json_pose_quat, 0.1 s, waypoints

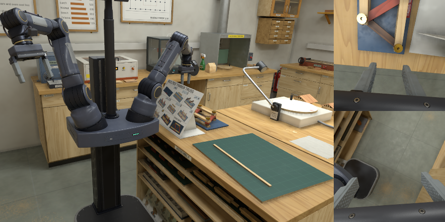R 254 -389 441, 35 20 -91, 50 -86 0, 110. L -197 627 234, 1 0 -100, 1 -100 0, 45. Base. Camera 1359 -485 675, -80 50 -33, 51 86 4
{"right": {"position": [0.254, -0.389, 0.441], "rotation": [0.053, -0.944, -0.256, -0.201], "gripper": 0.110}, "left": {"position": [-0.197, 0.627, 0.234], "rotation": [0.002, -1.000, -0.006, -0.003], "gripper": 0.045}, "base": [0.000, 0.000, 0.000]}

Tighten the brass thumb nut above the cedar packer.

{"done": true}
